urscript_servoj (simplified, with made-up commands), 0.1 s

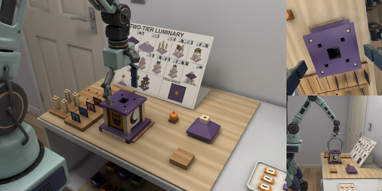R joints -11 25 -9 116 5 40 -92, 461 25 952, 0 0 -100, -100 -1 0, 132. Torso joints 388. Base. Camera -156 -507 1447, 69 50 -53, 57 -82 -3
servoj([-0.1933, 0.4276, -0.1572, 2.0166, 0.0948, 0.7031, -1.6004])
rq_move(11)
set_torso([0.388])
set_base([0.000, 0.000, 0.0000])

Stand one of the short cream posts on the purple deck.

servoj([-0.2773, 0.4096, -0.1678, 1.9978, 0.0924, 0.7426, -1.5247])
rq_move(48)
set_base([0.000, 0.000, -0.0001])
